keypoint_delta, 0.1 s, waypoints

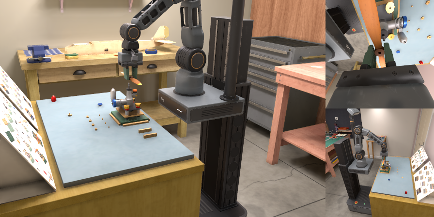R -134 345 1341, 0 100 0, -90 0 -44, 23. Base. Camera 550, 1 34 94, 100 -2 0

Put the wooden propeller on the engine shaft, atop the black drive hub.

R495505481480499488520499508 B500500500
